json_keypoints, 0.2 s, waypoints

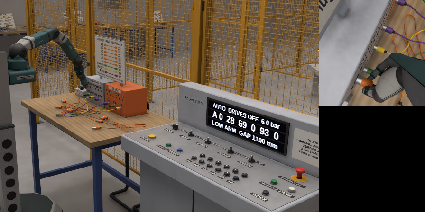R 680 298 982, 37 66 -65, -5 -68 -73, 6, tips 15 32 124, 17 62 126, 7 46 62. Base. Camera -904 -2778 1824, 58 76 -28, 80 -60 2
{"arm": {"points": [636.3, 218.5, 1060.2, 680.9, 307.2, 991.5, 679.5, 289.3, 972.5], "thumb": [15.0, 32.5, 123.5], "index": [17.0, 61.7, 126.1], "middle": [6.8, 45.5, 62.2]}, "base": [0.0, 0.0, 0.000]}

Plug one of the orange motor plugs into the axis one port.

{"arm": {"points": [637.1, 218.0, 1061.0, 681.9, 308.1, 993.8, 680.3, 287.5, 971.9], "thumb": [15.0, 28.5, 123.5], "index": [16.0, 64.7, 125.1]}, "base": [-0.1, 0.0, 0.000]}
